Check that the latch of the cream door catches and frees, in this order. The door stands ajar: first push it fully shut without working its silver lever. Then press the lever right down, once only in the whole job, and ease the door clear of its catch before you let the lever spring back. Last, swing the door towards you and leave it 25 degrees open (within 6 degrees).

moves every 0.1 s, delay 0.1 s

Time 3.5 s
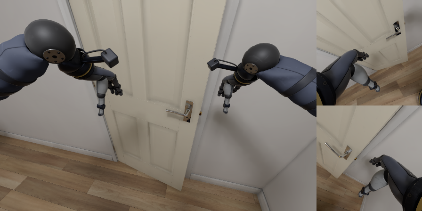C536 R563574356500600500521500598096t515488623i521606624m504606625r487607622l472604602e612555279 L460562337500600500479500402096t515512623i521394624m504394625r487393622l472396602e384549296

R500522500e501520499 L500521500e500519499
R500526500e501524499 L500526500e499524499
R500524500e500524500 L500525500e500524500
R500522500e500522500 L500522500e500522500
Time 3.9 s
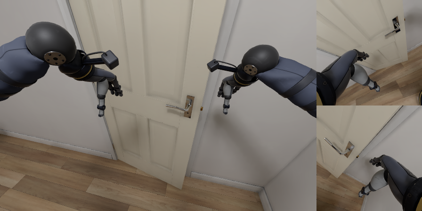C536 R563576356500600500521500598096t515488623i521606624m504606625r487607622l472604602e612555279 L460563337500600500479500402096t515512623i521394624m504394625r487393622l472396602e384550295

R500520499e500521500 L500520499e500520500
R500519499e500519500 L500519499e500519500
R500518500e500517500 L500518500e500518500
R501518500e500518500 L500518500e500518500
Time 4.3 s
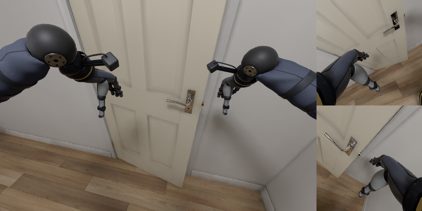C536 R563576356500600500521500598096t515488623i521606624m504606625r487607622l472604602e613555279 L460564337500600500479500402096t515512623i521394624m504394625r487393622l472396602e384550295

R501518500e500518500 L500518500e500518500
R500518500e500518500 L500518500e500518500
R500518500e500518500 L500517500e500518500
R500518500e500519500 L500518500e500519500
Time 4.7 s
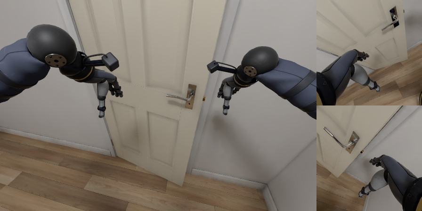C536 R563576356500600500521500598096t515488623i521606624m504606625r487607622l472604602e613555279 L460564337500600500479500402096t515512623i521394624m504394625r487393622l472396602e384550295

R500519500e500520500 L500520500e500520500
R500519500e500520500 L501520500e500520500
R500521500e500521500 L500521499e500521500
R500519499e500520500 L500519499e500520500
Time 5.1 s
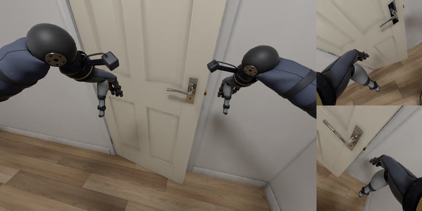C536 R564576356500600500521500598096t515488623i521606624m504606625r487607622l472604602e613555279 L460564337500600500479500402096t515512623i521394624m504394625r487393622l472396602e384550295

R500520499e500520500 L500520500e500520500
R500520500e500520500 L500519500e501520501
R500517500e500517500 L500516500e501518501
R500510500e499514501 L500511500e502514501
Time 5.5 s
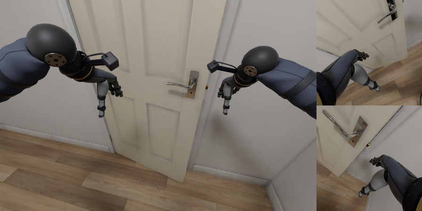C536 R563576356500600500521500598096t515488623i521606624m504606625r487607622l472604602e613555279 L460563337500600500479500402096t515512623i521394624m504394625r487393622l472396602e384550295

R500504500 Le502507501
hold
hold
hold
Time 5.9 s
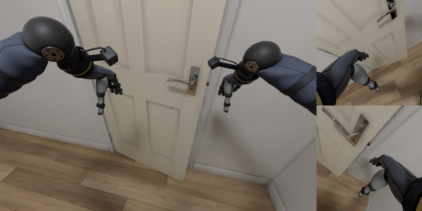C536 R563573356500600500521500598096t515488623i521606624m504606625r487607622l472604602e612554279 L460561337500600500479500402096t515512623i521394624m504394625r487393622l472396602e384549296

L500501500
Rt500503501i500497501m500497500r500497500l500498501
R497498502503500499500t500511501i500489501m500488500r500488500l500491504
R493495505506500499500t500512501i500489501m500488500r500488500
R488491509510500498500t500512500i500488500m500488500r500489500
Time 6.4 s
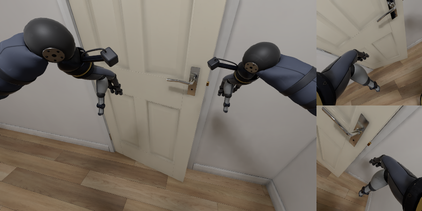C536 R563573357501600503521497598088t515495625i521598626m504599625r488599622l472599605e612554279 L460562337500600500479500402096t515512623i521394624m504394625r487393622l472396602e384549295

R484488512514500497500t500511500i500489500m500488500r500488500l501493503
R481487513516500496500t500512500i500489500m500488500r500488500l501487503
R480486514516500496500t500504500i500499500m500499500r500494500l501492502
R479486514517500496500t501513500i500495500m500498500r500496500l500494501
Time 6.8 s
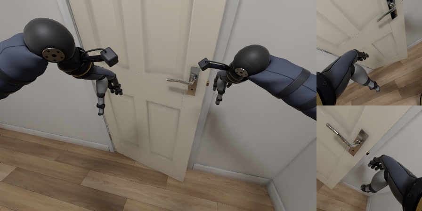C536 R556568363505597523521476595060t515509624i521584626m504584625r488584622l473587609e609553282 L460562337500600500479500402096t515512623i521394624m504394625r487393622l472396602e384549296

R479485515517500496500t500503500m500496500r500497500l500498500
R479485515517500496500t500510499i500494499m500495499
R479485516517500496500t499498500i500498500m500498500
R479485518517500496500m500499500
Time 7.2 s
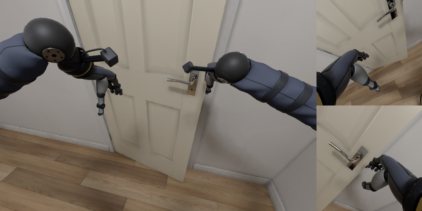C536 R547561370511588546519452586048t515517624i521580625m504581625r488581622l473583609e603553286 L460562337500600500479500402096t515512623i521394624m504394625r487393622l472396602e384549296

R479485520517500497500t500496500
R480486520516500497500e483494510
R482487519514500497500e484487508
R487490515511500497500e487481505
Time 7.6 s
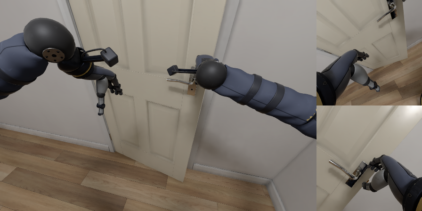C536 R538554380515574566516433572052t515514624i521580626m504581625r488581622l473583609e596550290 L460562337500600500479500402096t515512623i521394624m504394625r487393622l472396602e384549295

R491493510508500498500e492479501
R496496506e495485500
hold
R501500500
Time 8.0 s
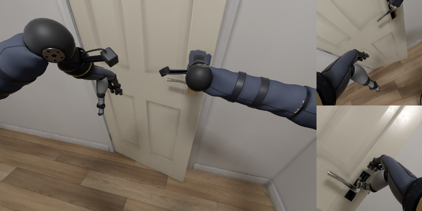C536 R535551384516567573514426565052t515514624i521580626m504581625r488581622l473583609e593544291 L460562337500600500479500402096t515512623i521394624m504394625r487393622l472396602e384549296

hold
hold
hold
R502500505
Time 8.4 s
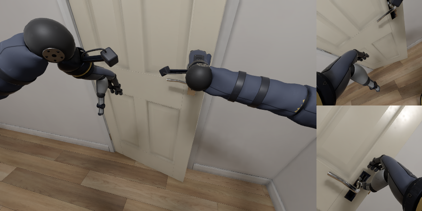C536 R535551384516567572515426565052t515514624i521580626m504581625r488581622l473583609e593544291 L460562337500600500479500402096t515512623i521394624m504394625r487393622l472396602e384549295

R505500511
R508501515500499500500e498494500
R509501517500498500500e499488498
R511499520501497500500
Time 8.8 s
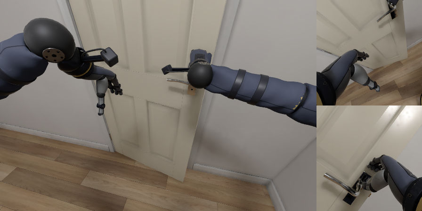C536 R537551390515567573513426566051t515514624i521580626m504579625r488579622l473583609e593541291 L460562337500600500479500402096t515512623i521394624m504394625r487393622l472396602e384549296

R514500525500496500500r500502500
R515501528500495500500
R514501528500495501500
R513501528500495501500
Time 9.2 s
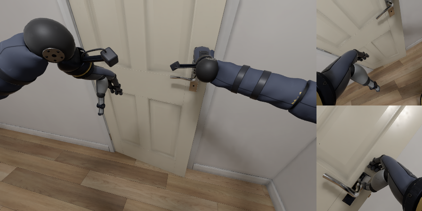C536 R543551401511567573509426566052t515514624i521580626m504580625r488581621l473583609e592542291 L460562337500600500479500402096t515512623i521394624m504394625r487393622l472396602e384549295

R512500527500495500500
R511500528500495500500
R510500528500495500500
R510501528501495500500
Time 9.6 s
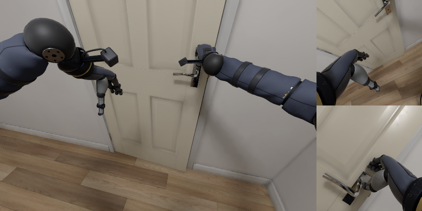C536 R548551413505567574505426567052t515514624i521580626m504580625r488581621l473583609e588544293 L460562337500600500479500402096t515512623i521394624m504394625r487393622l472396602e384549296

R508500527501495500500
R507500523500496500500
R506499520
R507503522500499500500
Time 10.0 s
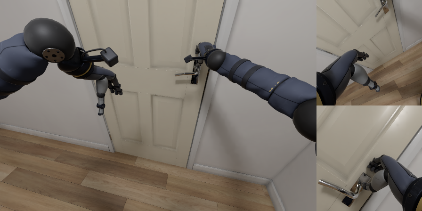C536 R550550423501566575501425566045t515514624i521577625m504570623r488572620l473580609e580545298 L460561338500600501479501402096t515512623i521394624m504394625r487393622l472396602e384549297

R507506523i500504500m500512502r499510501
R507507519m499517503r499512502
R503507510i500505500m499517503r499513502l499503500
Ri500508500m499521503r499517502
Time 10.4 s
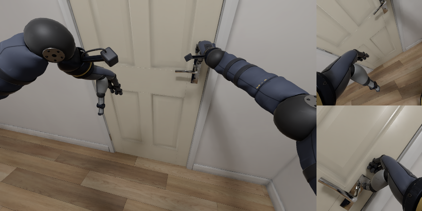C536 R551549428501565576501424565043t515514624i521575625m504568623r488570620l473578609e573546300 L460561338500600501479501402096t515512623i521394624m504394625r487393622l472396602e384549298

R505508508i500510501m499524504r499518502l499507499 L501503506
Ri500511501m499527504r499520502l499508499
Ri500512501m499529503r498522502l498509499
R505508508i501513500m499531502r498524502l498509499 L501504507
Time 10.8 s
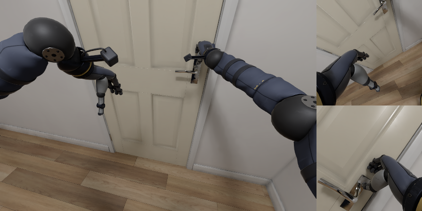C536 R550549428501564577502423564044t515514624i521575625m504569624r488571620l473579610e573546301 L460561338500600501479501402096t515512623i521394624m504394625r487393622l472396602e384549298

Ri501514500m499533502r498524502l498510499
Ri501515500m499535501r499526501
Rm499536501r499528501l498510498
Rt500501500i501513501l498509498 Lt500499500i500501500m500502500r500502500l500501501
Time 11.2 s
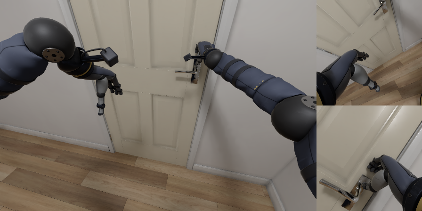C536 R550550428500565576504424565046t515514624i521578625m504572624r487573620l473581610e573546301 L460561338500600501479501402096t515512623i521394624m504394625r487393622l472396602e384549298

R505508504t500493500i501522499m499545496r499531499l498517496 L506503513501500500500t500490501i500510501m500510500r500510500l500507504
R504508495t500484500i501531497m499554492r500542495l498521494 L514501520504500499500t500489501i500513501m500512500r500512500l500508504
R506508485t500477500i501538492m499552492r500549491l498522490 L523499526506500498500t500485501i500514501m500512500r500512500l501508504
R509506476t500481498i500530491m499549488r500547486l500513492 L529496528509500498500t500487500i500512500m500512500r500512500l501509504
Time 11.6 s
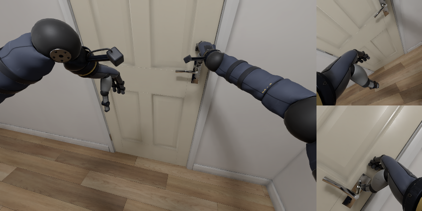C536 R550550421501564577502423564091t515499625i522606623m504603623r488601620l471602603e583546296 L466560342502600506479507402079t515500624i521408626m504406625r488405622l472404606e388548300

R513504467t500489498i500507498m499535489l501504498 L533494529511500498500t500488500i500511500m500512500r500512500l500508503
R517503459i499492504m499519491r499509495l501500500 L537493531512500497500t500498500i500499500m500501500r500506500l500507502
R520500454m500486506r500486508 L538492531513500497500t500489500i500504500m500503500r500506500l500508500
R524498455i500492504m501477511r500481511l500499501 L538492531514500497500t500496500m500505500l500504500
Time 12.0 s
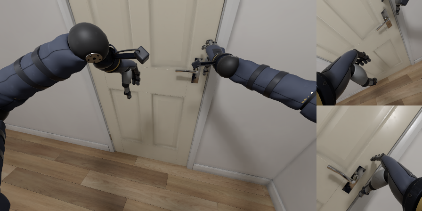C536 R557552404501566575501425566096t515488623i521610622m503634614r487628611l472606601e602544285 L480557356505597523479523405062t515490625i521414626m504413625r488416622l473414610e399548309

R528499459m501477510r500483509 L537493532514500496500t500491500i500506500m500504500l500503500e528499517
R531500463m500484505r500487505 L536495534514500496500t500501500i500501500m500501500e527500515
R532500468r500492503 L536496536514500497500i500501500m500502500l500501500e528504515
R533500471m500495501 L536497536514500497500m500502500e529504514
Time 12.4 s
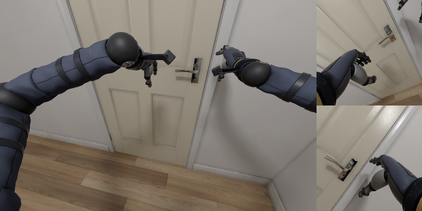C536 R570551389501566575501425566096t515488623i521606624m504608625r488608621l472604602e618545272 L496554371509591542481542412052t515485625i521419626m504418625r488419622l473417609e411548316

R531500476 L535499536514500496500
R527500480 L534501537514500496500
R520500486 L534504538515500496500
R515500491 L533506538515500497500
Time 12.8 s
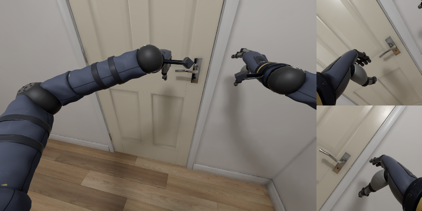C536 R582551381501566575501425566096t515488623i521606624m504607625r488607622l472604602e626546261 L511554388513580559483560422052t515486625i521420626m504419625r488419622l472417609e424552322

R509500495 L531509539515500496500e529514507
L529512540515500496500
L527516540516500496500
L524520540516500496500
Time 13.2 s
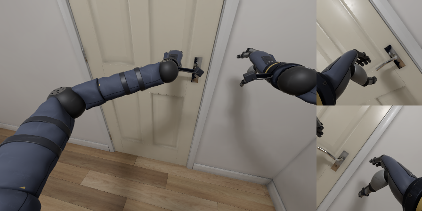C536 R584551379501567574501426567096t515488623i521606624m504607625r488607622l472604602e627545259 L524558406516565575486576437052t515486625i521420626m504420625r488419622l472417609e438558325

R500500500 L520525538514500496500e531522500
L516526535512500497500e531519498
L512525529508500498500
L507524523
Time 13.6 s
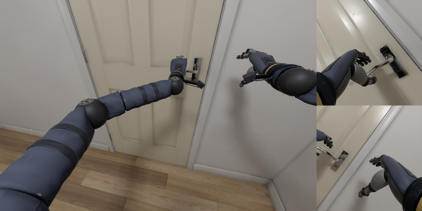C536 R584552379501567574501426567096t515488623i521606624m504607625r488607622l472604602e627546259 L532569421518551584489586450052t515486625i521420626m504420625r488419622l472417609e452568324

L503518517
L501513511
L500508505
L500504501
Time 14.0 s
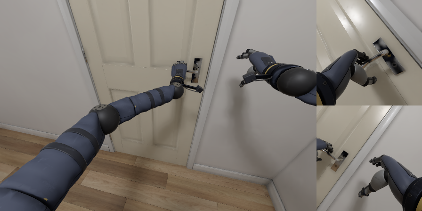C536 R584552379501567574501426567096t515488623i521606624m504607625r488607622l472604602e627546259 L533575426519550584489586451052t515486625i521420626m504420625r488419622l472417609e458571323

hold
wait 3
L499499500
L499498501
hold
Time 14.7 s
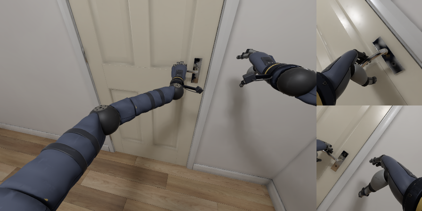C536 R584552379501567574501426567096t515488623i521606624m504607625r488607622l472604602e627546259 L533575426519550584489586451052t515486625i521420626m504420625r488419622l472417609e458571323

hold
hold
L501507499500500496500
L502514499499500492500
L504519499497500490500
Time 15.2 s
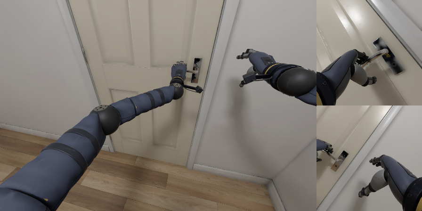C536 R584551379501567574501426567096t515488623i521606624m504607625r488607622l472604602e627546259 L533577426521550584493587451052t515486625i521420626m504420625r488419622l472417609e458573323

L506520499497500488500
L509520498497500485500
L511519497496500484500
L514517497496501483500
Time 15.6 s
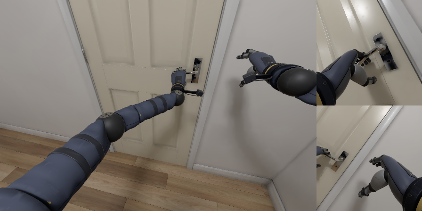C536 R584551379501567574501426567096t515488623i521606624m504607625r488607622l472604602e627546259 L536584426530548582510584447053t515486625i521418626m504420625r488419622l472417609e463579321

L515516496496501483500
L516514496496500485500
L516511496497500487500i501503500e520499495
L515509496498500490500i501504500e517496495
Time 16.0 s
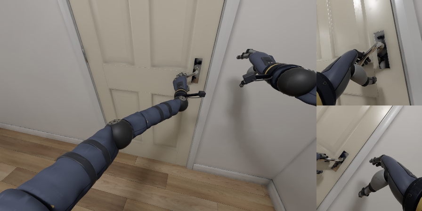C536 R584551379501567574501426567096t515488623i521606624m504607625r488607622l472604602e628546259 L541589425542544580530576442053t515486625i520417625m504420625r488419622l472417609e471581318

L513508496498501493500e512498496
R501501501 L511508493i501507500
R503501501 L509507489499502500500i501509500
L506507484500503501500i500511500
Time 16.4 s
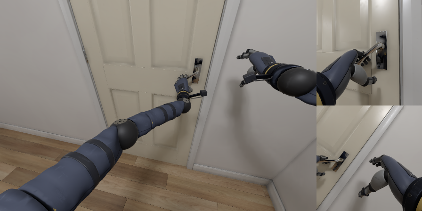C536 R584551379501567575501425567096t515488623i521606624m504607625r488607622l472604602e628546259 L543590424546541579537571441055t515486625i521414625m504420625r488419622l472417609e470581319

L504507479501504501500i500512501
L502507474501505502500i500512501
L500507471501506502500t500496500i500505501m500504500r500504500l500504500
L495505469501506505500t500488500i500502501m500512500r500512500l500512500e465506503
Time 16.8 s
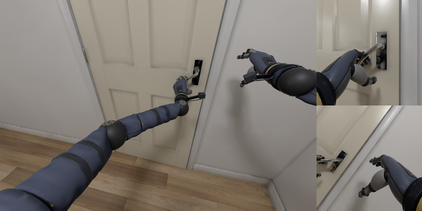C536 R585551379501567574500426567096t515488623i521606624m504607625r488607622l472604602e628546259 L541589416550541576535571439054t515486625i521416625m504420625r488419622l472417609e457585320

R501502501 L490501470502506508500i500501500m500512500r500512500e461500503
R501501501 L484493476505505513500t500489500i500501501m500512500r500512500e461493503
R501500500 L480485482507504517500t500490500i501500500m500513500r500512500l500495500e463486503
L479479487507503518500t500489500m500511500r500511500e467479503
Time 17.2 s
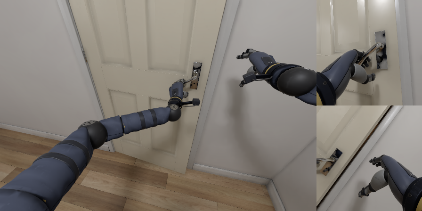C536 R584551379501567574501426567096t515488623i521606624m504607625r488607622l472604602e627545259 L533587405550544574520577440035t515474625i520414626m504434626r488434622l472428609e439582321

L479477489507502518500t500494500m500506500r500506500l501495500e469475502
L480476489507502517500t500496500m500503500r500500499
L482476488507503517500t500497499i500503500m500502499r500494500
L485477484507504517500t501488496i500509500m500504498r500494500
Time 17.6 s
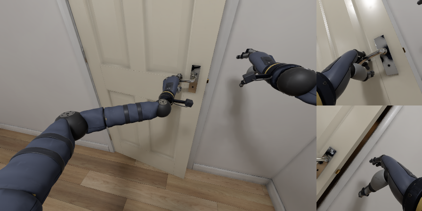C536 R584551379500567574500426567096t515488623i521606624m504607625r488607622l472604602e627545259 L524577400541549577497585448022t515465625i521414625m504443626r488440621l473421609e427572321

L486480480506504515500t502478491i499515499m500506497r500496500
L484488474504505509500t503474487i499516498m500507496r500502499l500501500e470486492
L482495469502507503500t499509503i500501500m500497501r500504500l500502500e468491489
L479496467501507500500t498515505i501504501r500504500l500511500
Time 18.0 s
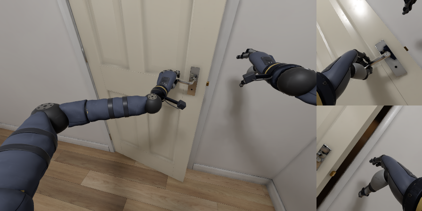C536 R584552379500567574501426567096t515488623i521606624m504607625r488607622l472604602e627545259 L518572390537550578478586455000t517450619i520430624m504446624r488436621l473422609e414566318

L476495464500507499500i501508501r500504500l500511500
L477499467499507500500r500500499l500511500
L479500472500506500500t500509500i500503500m500492500r500496499l500501500
R500501501 L482501477500506500500t500515500i500490500m500484500r500490500l500490500e475497483
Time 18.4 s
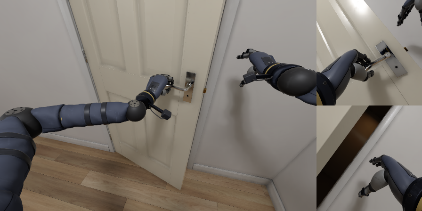C536 R584551379501567574501426567096t515488623i521606624m504607625r488607622l472604602e627546259 L509570376545550574474587458011t515466624i521437625m504443625r487439621l472434609e400566310

L484501480499505500500t500520500i500483500m500482500r500485501l500485500
L487500484500504500500m500486500l500488499
L489500488500503500500m500491500r500490500l500493499
L492500492500502500500l500497500
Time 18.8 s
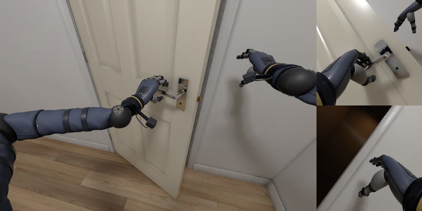C536 R584551379501567574501426567096t515488623i521606624m504607625r488607622l472604602e627546259 L503570368550550571471587460048t515485625i521422625m504423625r487424622l472420609e392565304

L495501496499501500500
L498501499499501500500i499496501
hold
hold
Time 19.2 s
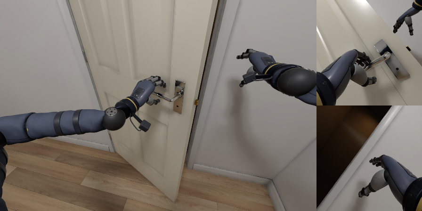C536 R584552379501567574501426567096t515488623i521606624m504607625r488607622l472604602e627546259 L501571365552550569470587460052t515487624i521421626m504420625r487419622l472417609e390565302

Li500498500
L501500500i500500499
hold
L499499498t500508500i501492500m500491500r500491500l501494500
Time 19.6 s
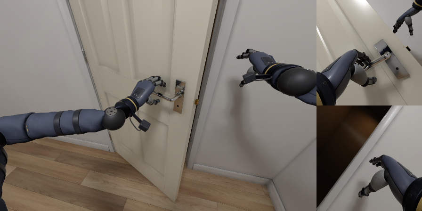C536 R584551379501567574501426567096t515488623i521606624m504607625r488607622l472604602e627546259 L501571366552550569470586460053t515487624i521419625m504420625r487419622l472417609e390565302

L496497496t500517500i501484500m500483500r500484500l501488498
L493494493t500522499i500477499m500478500r500480500l500484495
L489491489t500518498i500482498m500482500r500482500l499485493
L482488488
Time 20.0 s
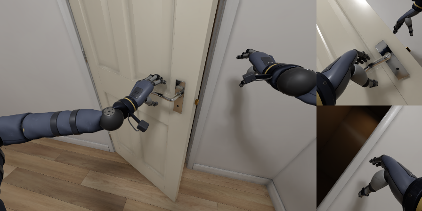C536 R584552379501567574501426567096t515488623i521606624m504607625r488607622l472604602e627546259 L499569363551550569470586460092t515506624i521398625m504400626r487401622l473404606e387564300

L476485488i500499500
L470485491
L466487496
L467489501
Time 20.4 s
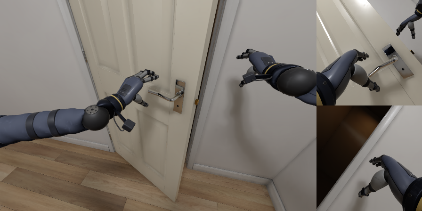C536 R584551379501567574501426567096t515488623i521606624m504607625r488607622l472604602e627546259 L488563359551550570470587460096t515512623i521395624m504394625r487393622l472397603e378561288

L472492505
L478495506
L483497506
L489498504
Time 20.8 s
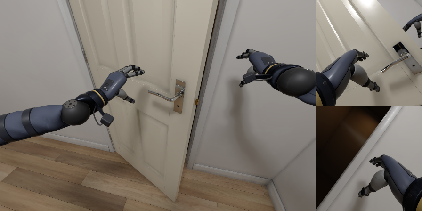C536 R584552379501567574501426567096t515488623i521606624m504607625r488607622l472604602e627546259 L476560360552550569470586460096t515512623i521394624m504394625r487393622l472397603e373560279

hold
hold
hold
hold
L500500500
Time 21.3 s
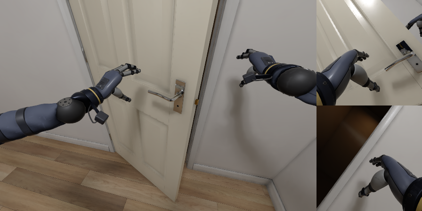C536 R584551379501567574501426567096t515488623i521606624m504607625r488607622l472604602e627546259 L474560361552550569470586460096t515512623i521394624m504394625r487393622l472397603e372560278

hold
L501500500
hold
hold
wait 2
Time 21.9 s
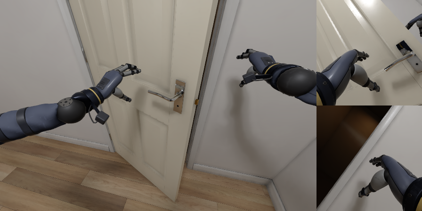C536 R584552379501567574501426567096t515488623i521606624m504607625r488607622l472604602e627546259 L475560361552550569470586460096t515512623i521394624m504394625r487393622l472397603e372560279

hold
L500500500
hold
hold
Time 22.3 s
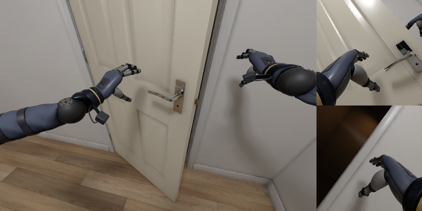C536 R584552379501567574501426567096t515488623i521606624m504607625r488607622l472604602e627546259 L475560361552550569470586460096t515512623i521394624m504394625r487393622l472397603e372560279

hold
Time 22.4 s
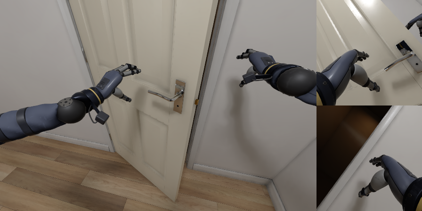C536 R584552379501567574501426567096t515488623i521606624m504607625r488607622l472604602e627546259 L475560361552550569470586460096t515512623i521394624m504394625r487393622l472397603e372560279

hold
hold
hold
hold
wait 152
done
